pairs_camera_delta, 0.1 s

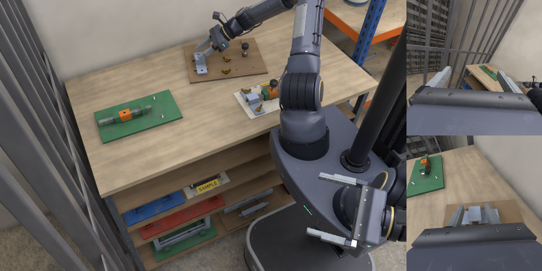R -13 -337 1486, -79 48 39, -15 -76 64, 49. L 241 143 765, -93 -21 32, 31 -89 33, 110. Base. Camera 1003, -4 -64 -77

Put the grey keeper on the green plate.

R: position x=+0 y=+3 z=+3 | L: position x=+0 y=+0 z=+0 rotation rx=+0.1 ry=+0.0 rz=+0.0 | base forward=+0 left=+0 turn_left=+0.0
